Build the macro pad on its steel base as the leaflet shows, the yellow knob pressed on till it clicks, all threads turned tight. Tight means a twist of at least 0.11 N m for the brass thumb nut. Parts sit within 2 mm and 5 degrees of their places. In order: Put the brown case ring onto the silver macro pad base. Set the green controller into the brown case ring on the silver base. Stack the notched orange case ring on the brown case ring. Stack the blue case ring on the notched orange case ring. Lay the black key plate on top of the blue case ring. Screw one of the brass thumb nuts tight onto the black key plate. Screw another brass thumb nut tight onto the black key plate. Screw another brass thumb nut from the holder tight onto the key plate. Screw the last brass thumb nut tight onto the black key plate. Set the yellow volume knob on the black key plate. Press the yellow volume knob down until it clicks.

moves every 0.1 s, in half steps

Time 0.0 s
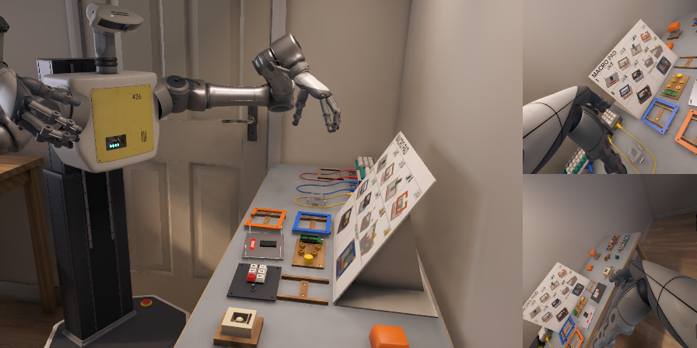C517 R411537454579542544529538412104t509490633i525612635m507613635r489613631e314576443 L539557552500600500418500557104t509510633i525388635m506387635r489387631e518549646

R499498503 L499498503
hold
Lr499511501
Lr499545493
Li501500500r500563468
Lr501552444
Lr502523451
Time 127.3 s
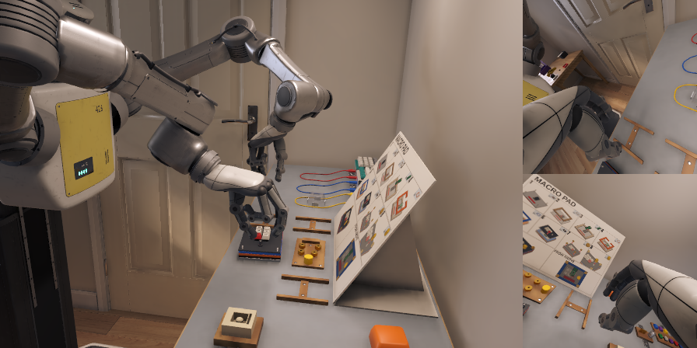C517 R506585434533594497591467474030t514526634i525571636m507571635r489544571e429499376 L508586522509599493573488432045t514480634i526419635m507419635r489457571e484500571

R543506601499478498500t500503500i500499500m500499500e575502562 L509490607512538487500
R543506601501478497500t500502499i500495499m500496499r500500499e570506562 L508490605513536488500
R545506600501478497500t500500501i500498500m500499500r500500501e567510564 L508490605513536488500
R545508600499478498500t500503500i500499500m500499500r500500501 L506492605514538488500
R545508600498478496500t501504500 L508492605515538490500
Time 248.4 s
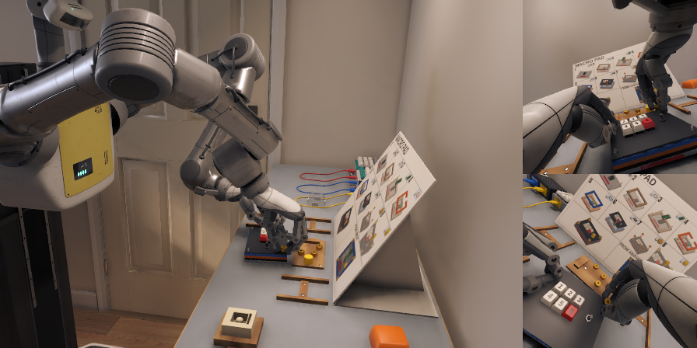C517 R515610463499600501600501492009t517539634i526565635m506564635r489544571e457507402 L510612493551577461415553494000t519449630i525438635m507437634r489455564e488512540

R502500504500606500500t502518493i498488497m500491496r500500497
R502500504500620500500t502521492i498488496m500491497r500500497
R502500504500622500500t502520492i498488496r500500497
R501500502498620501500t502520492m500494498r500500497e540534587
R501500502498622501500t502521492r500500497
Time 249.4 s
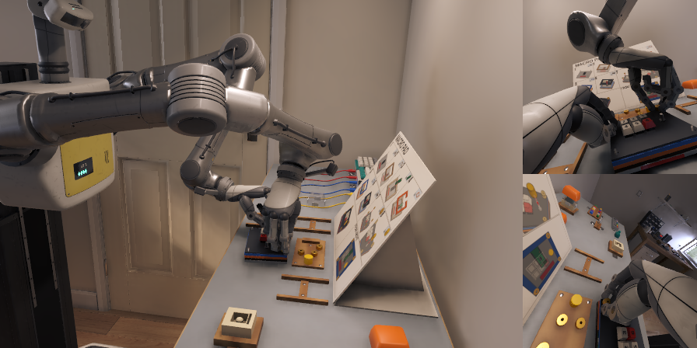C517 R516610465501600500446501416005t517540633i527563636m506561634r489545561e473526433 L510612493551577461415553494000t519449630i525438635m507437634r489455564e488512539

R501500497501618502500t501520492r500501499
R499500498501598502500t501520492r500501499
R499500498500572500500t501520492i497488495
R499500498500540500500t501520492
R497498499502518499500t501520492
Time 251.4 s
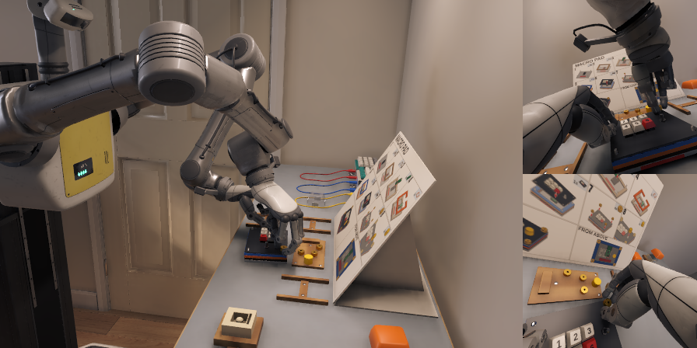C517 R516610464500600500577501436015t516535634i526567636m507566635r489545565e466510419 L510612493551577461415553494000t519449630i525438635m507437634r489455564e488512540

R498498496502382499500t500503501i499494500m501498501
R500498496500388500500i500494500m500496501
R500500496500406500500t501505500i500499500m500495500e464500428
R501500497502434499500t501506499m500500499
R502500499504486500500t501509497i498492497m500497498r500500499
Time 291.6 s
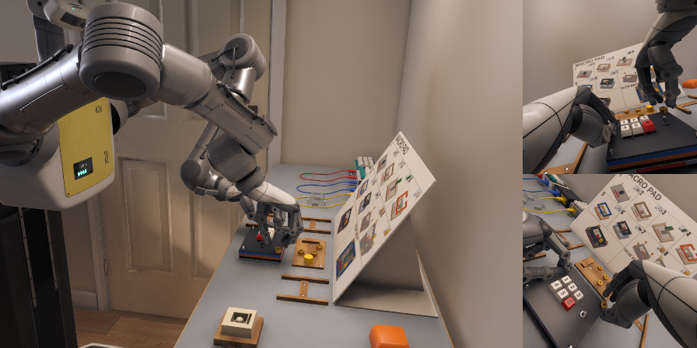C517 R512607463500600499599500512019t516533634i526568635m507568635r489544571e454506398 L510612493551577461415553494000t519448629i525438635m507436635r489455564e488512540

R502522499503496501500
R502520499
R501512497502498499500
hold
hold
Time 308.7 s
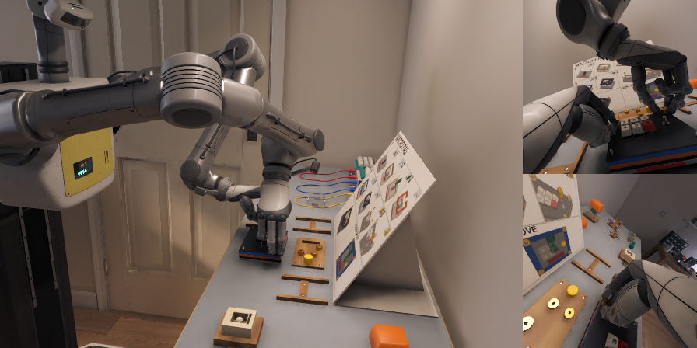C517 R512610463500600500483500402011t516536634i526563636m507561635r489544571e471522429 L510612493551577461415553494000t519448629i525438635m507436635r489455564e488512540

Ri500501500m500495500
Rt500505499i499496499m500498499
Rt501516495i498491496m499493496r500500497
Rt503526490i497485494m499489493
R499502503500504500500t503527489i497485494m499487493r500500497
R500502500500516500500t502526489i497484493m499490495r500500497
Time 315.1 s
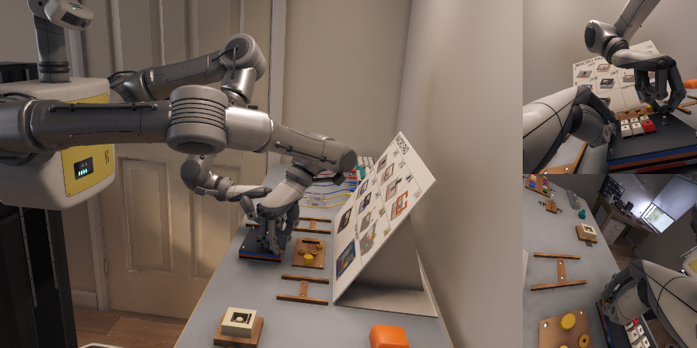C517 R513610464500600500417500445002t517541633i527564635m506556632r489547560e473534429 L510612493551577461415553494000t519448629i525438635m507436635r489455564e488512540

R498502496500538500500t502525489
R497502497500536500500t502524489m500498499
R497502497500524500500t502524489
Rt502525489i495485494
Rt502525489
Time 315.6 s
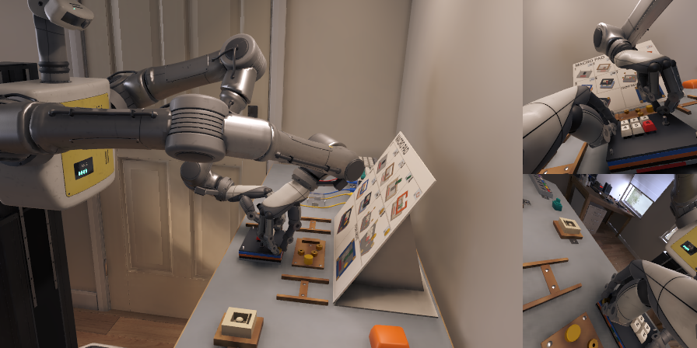C517 R513611464501600500406500465003t517541633i527563635m506557632r489547560e473537427 L510612493551577461415553494000t519448629i525438635m507436635r489455564e488512540

R495500498t502525489
R497500499500500500500t502525489
Rt502525489
Rt502525489
R497500499t502525489
R499500498500500500500t502525489
Rt502524489
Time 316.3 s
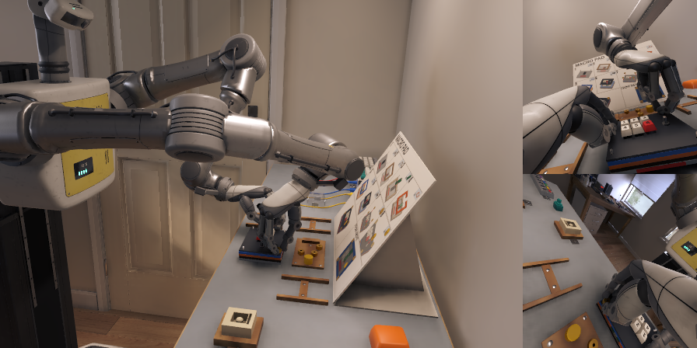C517 R514610464501600500407501464003t517542633i526564635m505558632r489547560e473537428 L510612493551577461415553494000t519448629i525438635m507436635r489455564e488512539

R497500499t502524489
Rt502524489i496484493
Rt502524489
Rt501512495i498492497m500498499
Rt500499500i501500500m500499500
Rm500501500
Ri500501500
Rt500501500i499501500m500502500
Rt500500499i499501500
Rt500497500i499504500m500506501
Ri500504500m500506501
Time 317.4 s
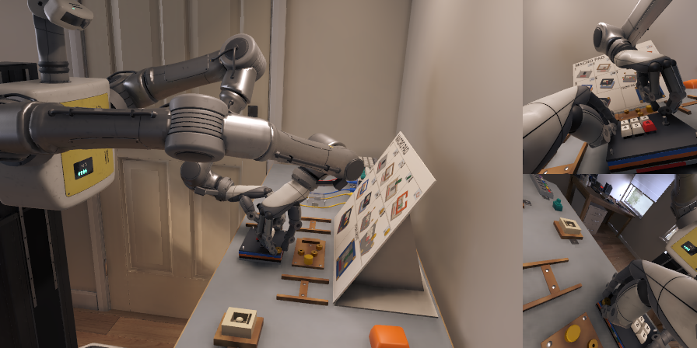C517 R513610464501600500406500465012t516537633i526568635m505562633r489547560e473537427 L510612493551577461415553494000t519448629i525438635m507436635r489455564e488512540

Rt500497500m500506501
Rt500499500i500499500m500502500
R498494501t500498500m501502501r500498505
R496484500500502500500t499497501m501502502r500497507
R496476500503504501500m501503502r500497507
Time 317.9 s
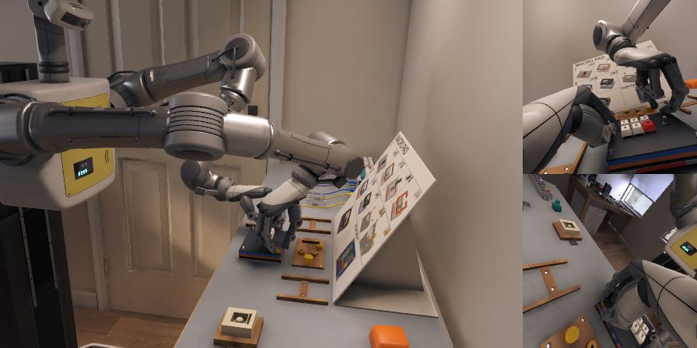C517 R513609464501600500406500465018t516534634i526568635m506567635r489544566e473536427 L510612493551577461415553494000t519448629i525438635m507436635r489455564e488512540

R497476499i500501500r500499506
R499482498e500484506
Rr500500503e501490508
hold
hold
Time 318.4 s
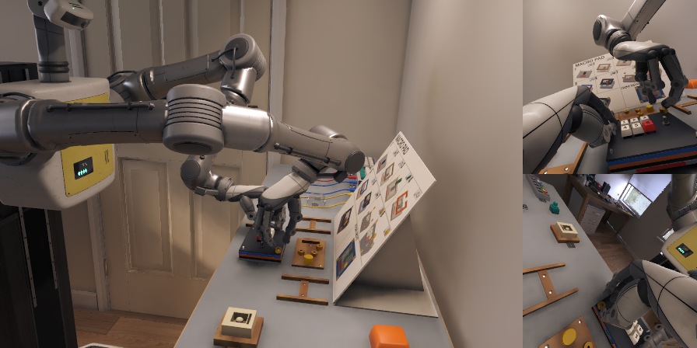C517 R513606464500600501406500466020t516532634i526569635m506568635r489544571e473533427 L510612493551577461415553494000t519448629i525438635m507436635r489455564e488512539

hold
hold
R500482500
R500464500499500498500e498474505
R501460502500496489500e493454499
R500474506501490482500i499499500e491454493
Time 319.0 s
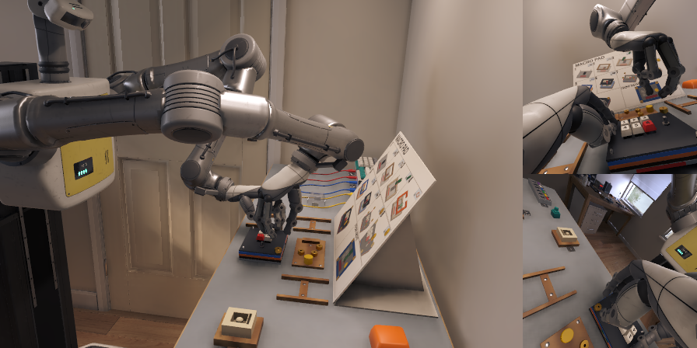C517 R513600464505600501407505464020t516532634i526569635m506569635r489544571e472528426 L510612493551577461415553494000t519448629i525438635m507436635r489455564e488512540

R507490512502486473500t500504499i499498499m500498499r500500499e489460489
R516502517504484466500t500501500i500499500m501500500r500499500
R519510520503482464500t500503500i500499500m500499500r500500499
R520512522501482465500t500506498i500497499m500497499r500500498
R523516525496476474500t500499500i500500501m500501500r500500501
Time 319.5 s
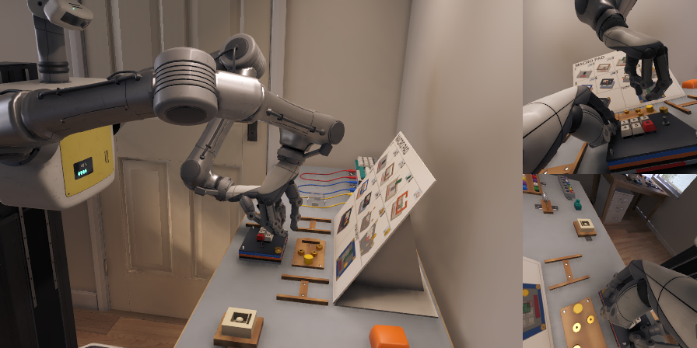C517 R519601469532594505418530451012t517538633i525566634m507566634r489543570e470519424 L510612493551577461415553494000t519448629i525438635m507436635r489455564e488512540

R528516527494472485500i500501501m500501501r500500501
R525514524493474492500m500502501
R518510517494482496500
R509504507497490497500
R502502504
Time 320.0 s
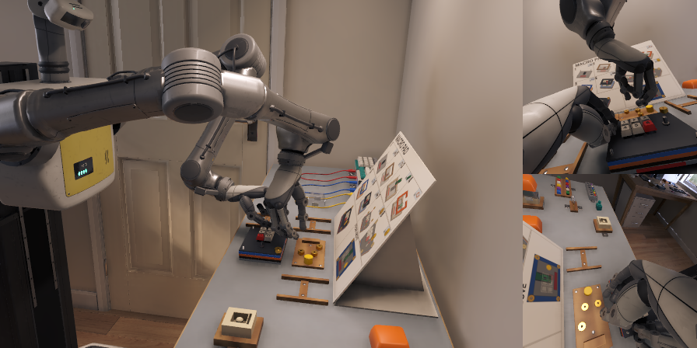C517 R524604474537593506429532437018t516534634i525568636m507568635r489543571e471520431 L510612493551577461415553494000t519448629i525438635m507436635r489455564e488512539

hold
hold
R499500498
hold
hold
R500500496
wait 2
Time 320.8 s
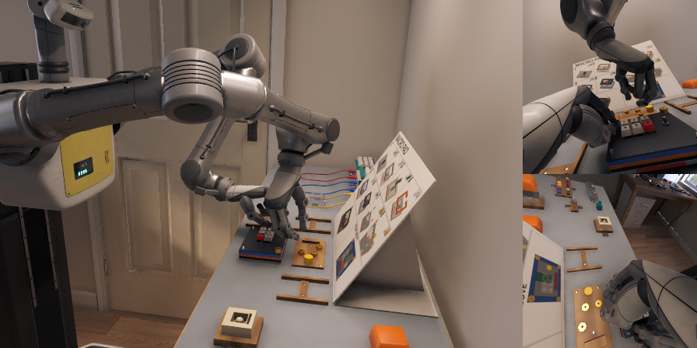C517 R524604473537593506429532437018t516534634i525568636m507568635r489543571e471520431 L510612493551577461415553494000t519448629i525438635m507436635r489455564e488512540

hold
R500502500499500509500
R504506498497500519500
R510512498496502528500
R514514497496504532500
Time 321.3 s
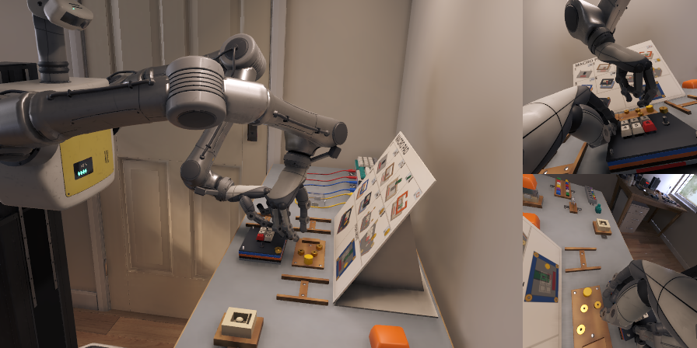C517 R524605473526596504426523437018t516534634i525568636m507568635r489543571e473524435 L510612493551577461415553494000t519448629i525438635m507436635r489455564e488512540

R514516497495504535500
R512516497494502533500
R507516497495502526500
R506514498496502517500
R503520497
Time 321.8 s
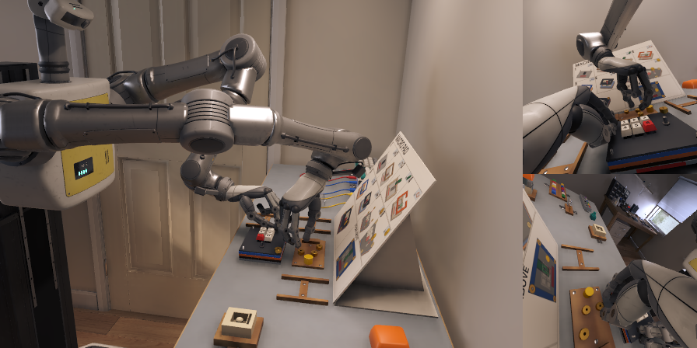C517 R526609472500600500421500438018t516534634i525568636m507568635r489543571e475539450 L510612493551577461415553494000t519448629i525438635m507436635r489455564e488512539

R503524497499500503500
R500526496500500500500
R499524498
R497514499
hold
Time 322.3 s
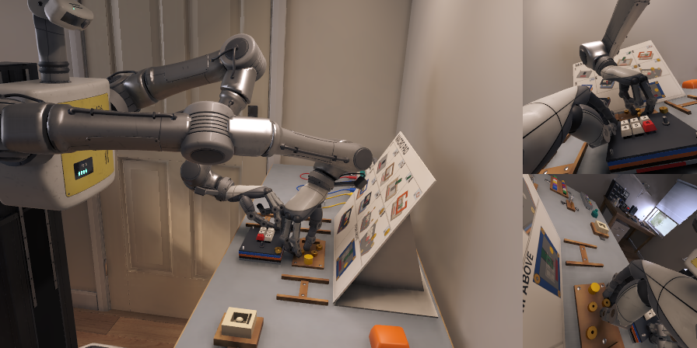C517 R527615472499600500421499438018t516534634i525568636m507568635r489543571e475544452 L510612493551577461415553494000t519448629i525438635m507436635r489455564e488512540

hold
hold
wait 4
Rt500502501i500495500m500496500
Rt501503501i500494500m500495500
Rt501504500i500493499m500495500
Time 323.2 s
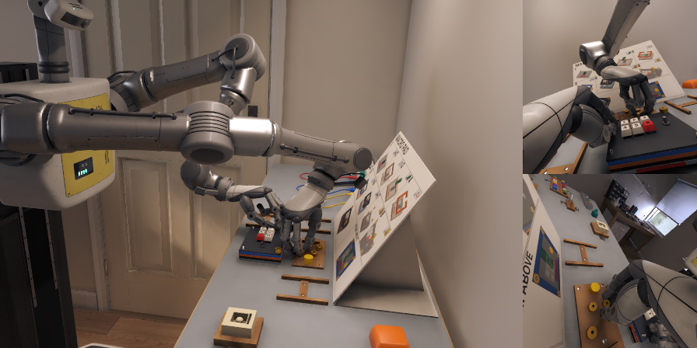C517 R527615472499600500421499438012t516535635i526563636m507564635r489543571e475544452 L510612493551577461415553494000t519448629i525438635m507436635r489455564e488512540

Rt501506500i500493500m500495500
Rt500501500i500499500m500495500
Rm500495500
Rt501506498i499495498m500499499
Rt501511497i499493498m500498498r500500498
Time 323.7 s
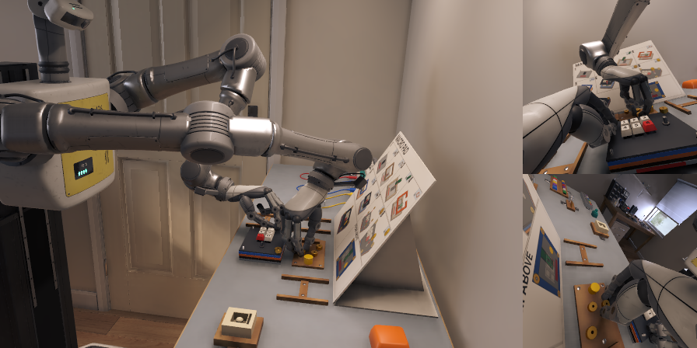C517 R527615472499600500421499438009t516536635i526561636m507561636r489543571e475544452 L510612493551577461415553494000t519448629i525438635m507436635r489455564e488512540

Rt501512497i499493498r500500497
Rt501511497m500497498r500500497
Rt501510497r500500497
Rt501510497i498493498r500500497
hold
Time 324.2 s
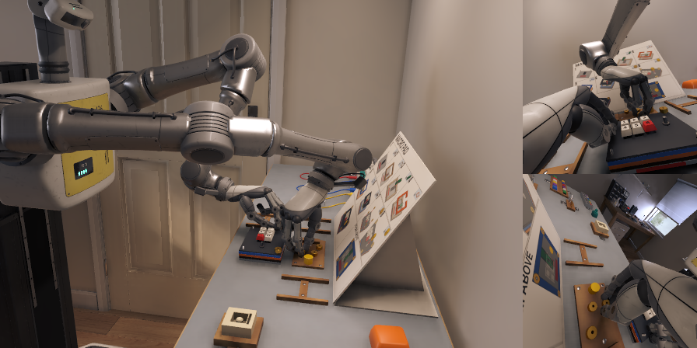C517 R527615472499600500421499438007t516538634i526561636m507561635r489543566e475544452 L510612493551577461415553494000t519448629i525438635m507436635r489455564e488512540

Rt501510497r500501497
Rt501510497i498492497m500496499r500501497
R497492499t501511497r500501497
R497480499t501511497r500501497
R497470499500496500500t501511496
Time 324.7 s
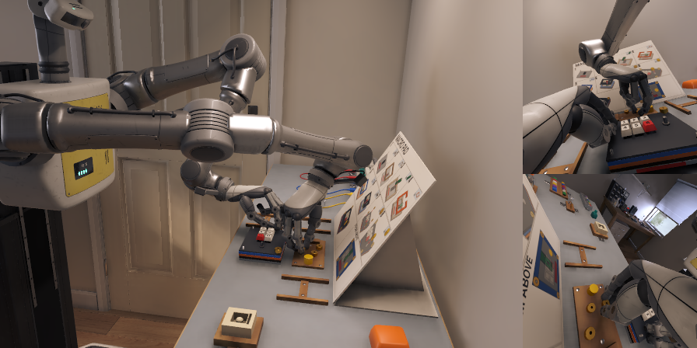C517 R527613472499600500421499438007t516537635i526561636m507560635r489545561e475543451 L510612493551577461415553494000t519448629i525438635m507436635r489455564e488512540

R495468498500488500500t501512496r500501499
R487464499500480500500t501512496m499496498r500502499
R474460495500470500500t501512497i498492497
R463460493500464500500t501513496i498491497
R451466492500462500500t501513496
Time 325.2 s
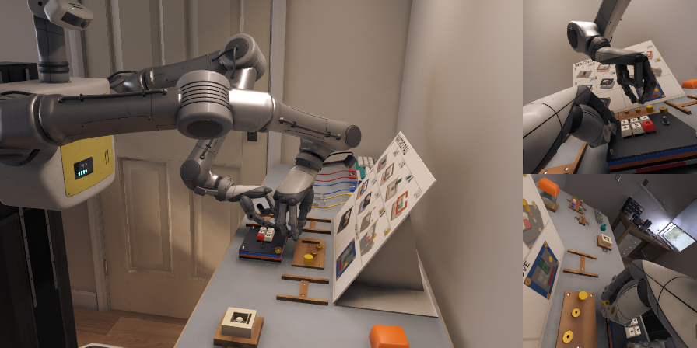C517 R521604471500600500438500422007t516538634i526561636m506560635r489547560e474530444 L510612493551577461415553494000t519448629i525438635m507436635r489455564e488512540

R445476492501462502500t501513496
R442482491501464502500t501513496
R442488491501464502500t501513496
R441492492501462502500t501513496e485456467
R441496492501462502500t501512496e484460472
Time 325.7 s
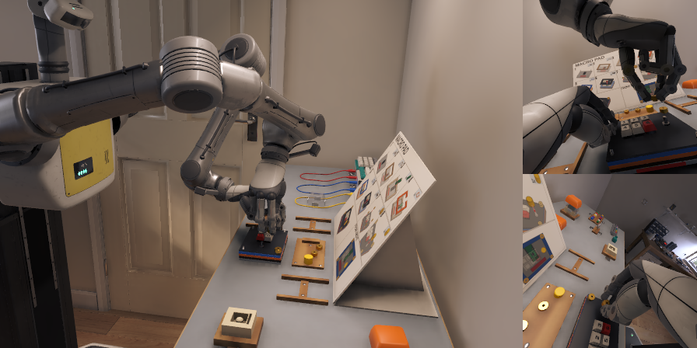C517 R506600469500600500467500405007t516538634i526561636m506560635r489547560e470515433 L510612493551577461415553494000t519448629i525438635m507436635r489455564e488512540

R441496492500462500500t501512496
R442500491500464500500t501512496
R445504492501466502500t501512496
R457512494499472503500t501512496
R473520498499480503500t501512497
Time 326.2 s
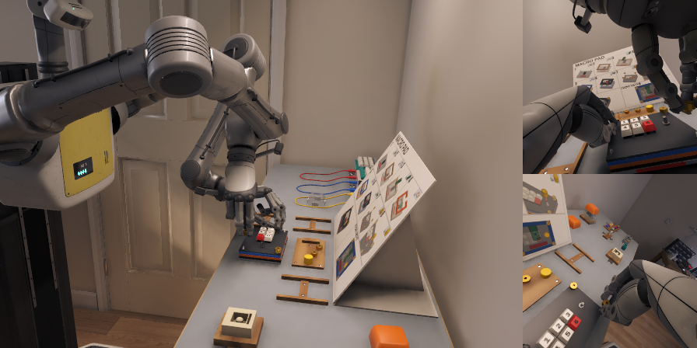C517 R494602467500600500496500400006t516538634i526561636m506560635r489547560e467508427 L510612493551577461415553494000t519448629i525438635m507436635r489455564e488512540

R491520499t501512497
R497512499t501512497
R499502498500500500500t501513496
Rt501513496
Rt501512496
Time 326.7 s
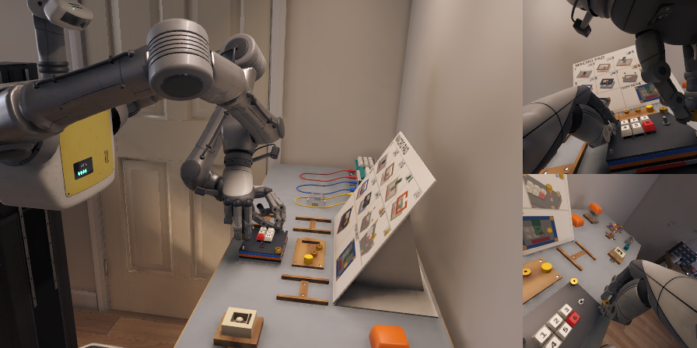C517 R493604467500600500499500400007t516538635i526561636m506560635r489547560e467509427 L510612493551577461415553494000t519448629i525438635m507436635r489455564e488512540

R500500500t500512496
Rt500512496
R503502501t500512496
Rt500512496
Rt500512496
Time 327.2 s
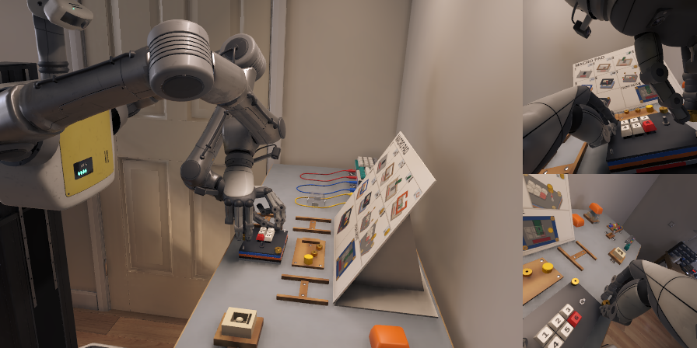C517 R493604467500600500499500400007t516538634i526561636m506560635r489547560e467509427 L510612493551577461415553494000t519448629i525438635m507436635r489455564e488512540

Rt500512496
Rt500512496
Rt500512496
R497506499t500512496
R497512499t500512497i498490497
R495516498t500512497
R497514499t500512496
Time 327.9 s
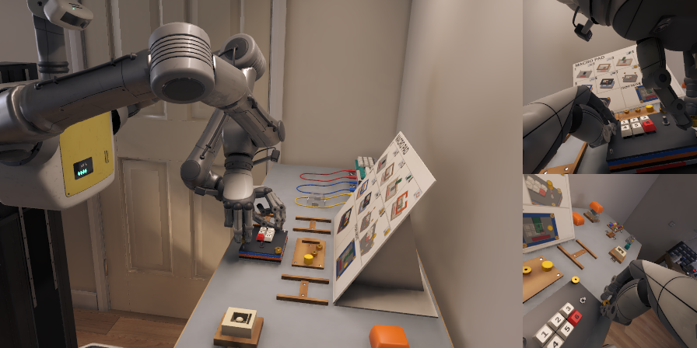C517 R493606467500600500499500400006t516538635i527560636m506560635r489547560e468511427 L510612493551577461415553494000t519448629i525438635m507436635r489455564e488512540

R497510499t500513496
Rt500513496m500497499
Rt500512496
Rt500512496
Rt500512496
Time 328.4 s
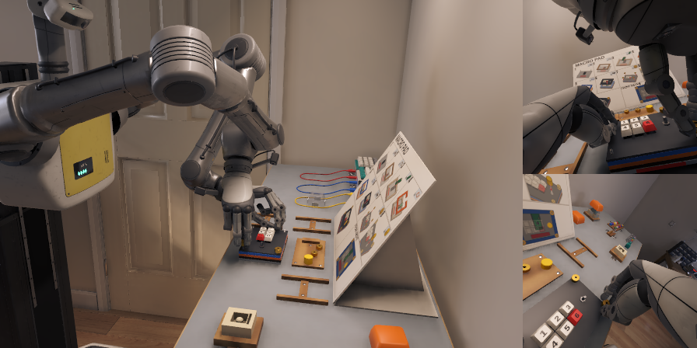C517 R493608467500600500499500400006t516538634i527560637m506560635r489547560e468511427 L510612493551577461415553494000t519448629i525438635m507436635r489455564e488512540

R500502500t500512496i497490496
R502506499499500498500t500512496
R500508500t500512496
R500508500t500513496
R500506500t500512496
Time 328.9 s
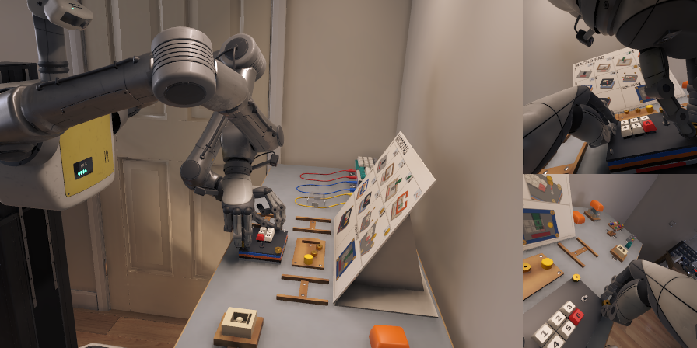C517 R493609467501600500499500400006t516538634i527560636m506560635r489547560e468512428 L510612493551577461415553494000t519448629i525438635m507436635r489455564e488512540

Rt500512497
Rt500512496
Rt500512496
R500500500500504500500t500515495i497489496m500496498r500499500
R501500502500524500500t501522492i496486494m500492496r500499501
R501500502500548500500t501523492i496485494
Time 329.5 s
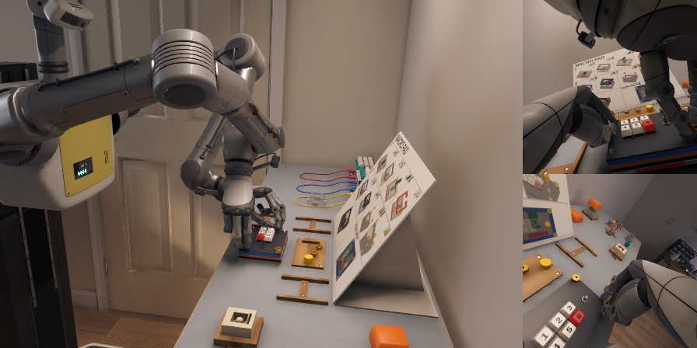C517 R493609467501600499492500400006t516538634i527560636m507560635r489546560e469513428 L510612493551577461415553494000t519448629i525438635m507436635r489455564e488512540

R501502502500580500500t501523492
R503502501500604500500t501523492r500500499e511546489
R502502499501618502500t501522492
R504500498503618501500t501522492
R504500498502618499500t501522491i495484493e494536448
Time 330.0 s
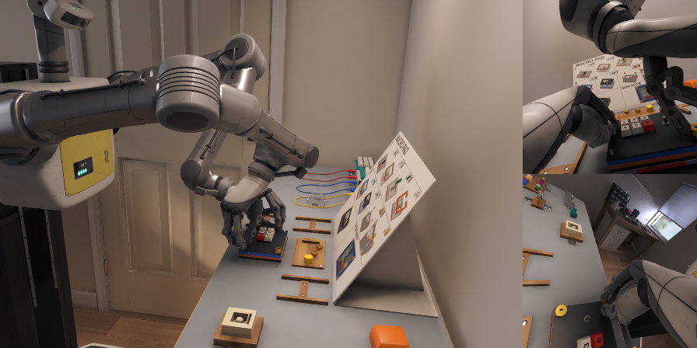C517 R493609467500600499419499441005t517539634i527561636m507560635r489546560e471524424 L510612493551577461415553494000t519448629i525438635m507436635r489455564e488512539

R503502497502620499500t501522491
R503502497500620500500t501522492
R501500497502620499500t501522492
R501500497502620499500t501521492i497482493e462510407
R500502496502622499500t501522492
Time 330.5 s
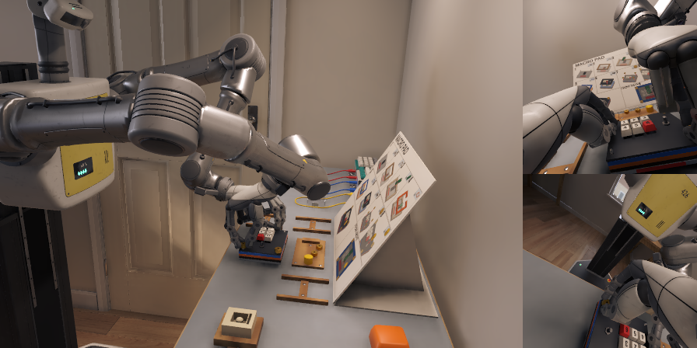C517 R493609467500600499408501540006t517539634i526562636m507560635r489546560e465528404 L510612493551577461415553494000t519448629i525438635m507436635r489455564e488512540

R500502496503620501500t501522492
R500500496502616499500t501522491i496483493
R500500496502596499500t501522491e450482434
R499500498504568498500t500517494i497487495m499494497
R499502498502518499500t500505499i499496499m500498499
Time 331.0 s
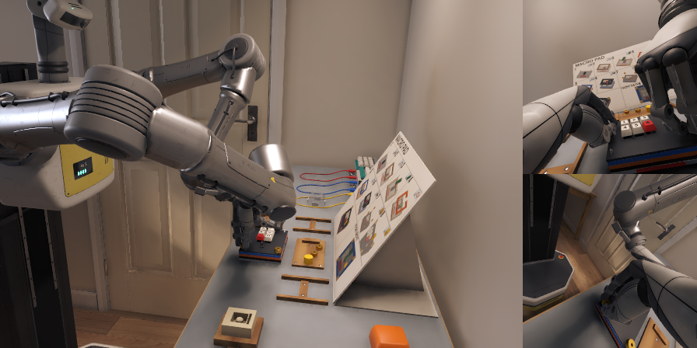C517 R494609467499600500472500596005t517539634i527561636m507560635r489546560e452524386 L510612493551577461415553494000t519448629i525438635m507436635r489455564e488512540

R500502500502468499500t500499500i499500500m500501500
R501502502500422500500i499501500
R501502502500396500500t500499500m500501500
R501502502500382500500t500499500i500500499
R499502503498380501500t500497500i500501499m500503500e557506604
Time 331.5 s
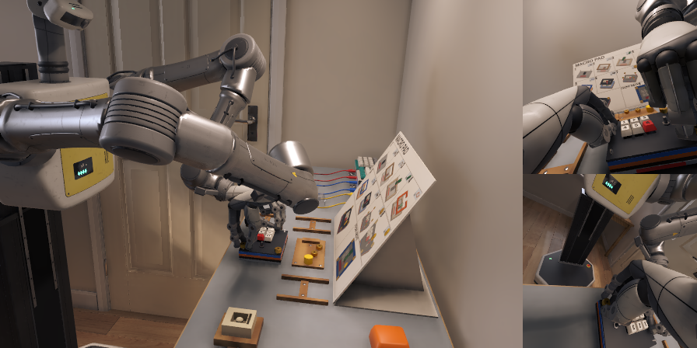C517 R494610467500600501421500561010t516537634i527565637m507561635r489546560e461529398 L510612493551577461415553494000t519448629i525438635m507436635r489455564e488512540

R499500503498380501500t499495500i499505499m500506500r500499503
R499498503497380499500t500497500i499505499m501507500r500498506
R497498503497380499500t500499500i499502499m500504500r500497507
R497498503497380499500m500501500r500499506
R496500502496380500500i500498500m500499500r500500505e513468570
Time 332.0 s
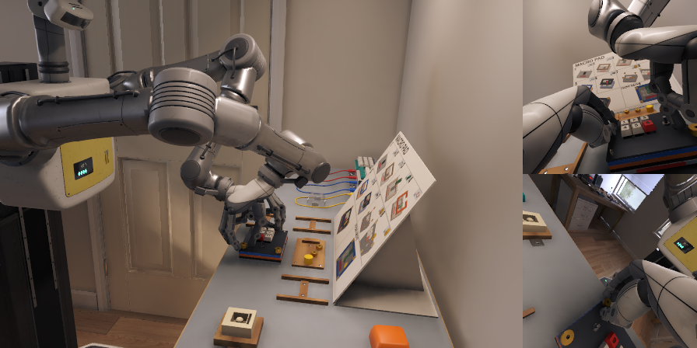C517 R494610467500600501407501462019t516534634i526568635m507568635r489543567e470526419 L510612493551577461415553494000t519448629i525438635m507436635r489455564e488512539

R496500502496380500500t500503500i500499500r500500504
R496498502497380499500t501505500i500496500m500496500
R497498499498384501500t501505500i500496500m500496500e493454526
R497498499498402501500t501505500i500496500m500495500
R497498499498432501500t500499500i500501500m500495500
